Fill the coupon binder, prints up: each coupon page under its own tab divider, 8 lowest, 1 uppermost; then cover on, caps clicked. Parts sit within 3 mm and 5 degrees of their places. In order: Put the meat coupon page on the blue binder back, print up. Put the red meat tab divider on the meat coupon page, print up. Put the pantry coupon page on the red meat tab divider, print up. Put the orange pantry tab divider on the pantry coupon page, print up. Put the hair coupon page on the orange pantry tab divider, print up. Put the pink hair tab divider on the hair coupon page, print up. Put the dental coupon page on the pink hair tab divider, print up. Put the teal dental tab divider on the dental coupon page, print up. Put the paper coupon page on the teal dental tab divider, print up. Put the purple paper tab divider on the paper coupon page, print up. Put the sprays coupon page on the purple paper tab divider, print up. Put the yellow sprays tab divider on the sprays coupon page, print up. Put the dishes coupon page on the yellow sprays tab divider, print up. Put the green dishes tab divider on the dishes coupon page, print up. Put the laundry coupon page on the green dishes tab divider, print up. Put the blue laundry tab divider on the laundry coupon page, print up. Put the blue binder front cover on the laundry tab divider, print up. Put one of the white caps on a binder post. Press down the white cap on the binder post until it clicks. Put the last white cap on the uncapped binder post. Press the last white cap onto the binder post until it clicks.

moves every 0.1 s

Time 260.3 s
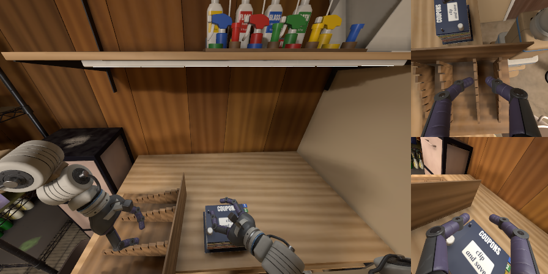C532 R513623324448536577570467563037t500473646i500526647e606600268 L450619299542591496497497400022t500519646i500481647e375548275 E498532

L477543463487498499500
L479543466488498500500
L487535479492499500500
L495527491
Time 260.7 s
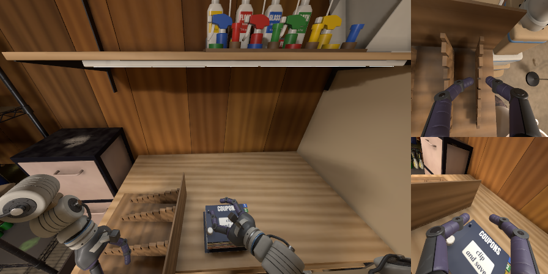C532 R514623324448536577570467563037t500473646i500526647e607600268 L441637286544588482500480402022t500520646i500481647e371557268 E498532

L500514497
hold
hold
hold
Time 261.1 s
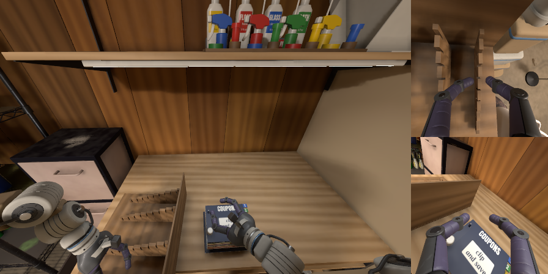C532 R513623324448536577570467563037t500473646i500526647e606600268 L441641285544588481499480402022t500520646i500481647e371559267 E498532

hold
L501499500
L503504499
L507512496e506505507
L510518494500501500500
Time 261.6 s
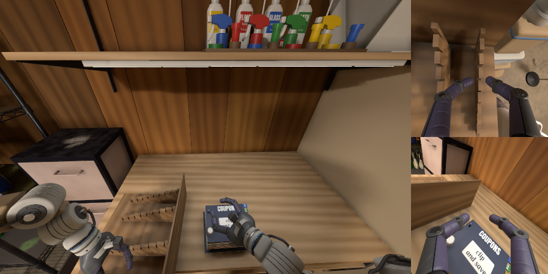C532 R513623324448536577570467563037t500473646i500526647e606600268 L442644285543588481499480402022t500520646i500481647e372560269 E498532

L511520493
L509517497
L506511503
L504505512
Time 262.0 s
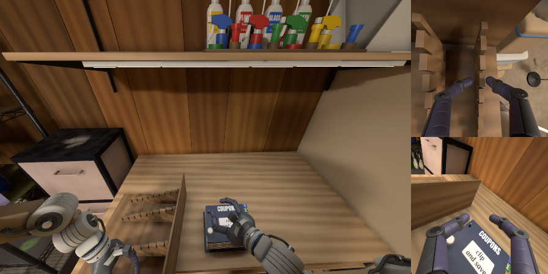C532 R513623324448536577570467563037t500473646i500526647e606600268 L446651284543588481498479402022t500520646i500481647e375565271 E498532

L502501522
L501499532501499500500
L500498539501498500500t500491498
L500498542t500487497
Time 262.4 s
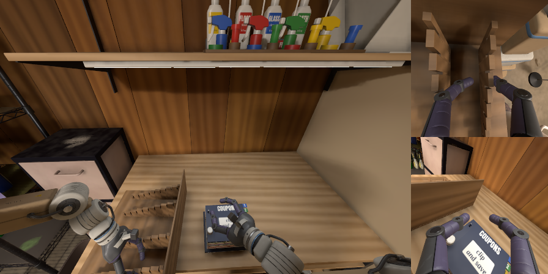C532 R513623324448536577570467563037t500473646i500526647e606600269 L446652296544588480499479402031t500529648i500481647e380565278 E498532

L500498541501498500500t500486496
L500498539t500485496
L500497540501498501500t500486496e523494521
L500497540501498501500t500486496e526493522
